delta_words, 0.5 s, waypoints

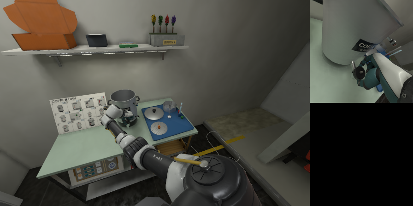R -216 609 594, -1 100 1, 46 -1 89, 21, tips 7 23 125, 22 72 126, 6 45 69, -10 41 62, -22 40 56. Base. Head -46 35. Camera 747, 1 58 82, 100 -1 0

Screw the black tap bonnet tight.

R left 1 up 1 tipaway 0 open 6t510495500i491504500m500500500l501500500 B500500500 E501500
